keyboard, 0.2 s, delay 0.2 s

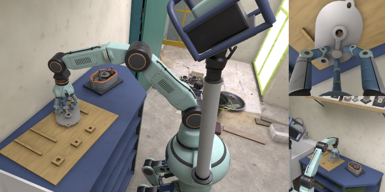R -322 700 807, -1 100 1, -100 -1 -8, 41, tips 0 -28 146, 25 14 147, -25 14 146. Base. Camera 1607, 7 59 81, 99 -11 0

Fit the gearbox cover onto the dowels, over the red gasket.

-
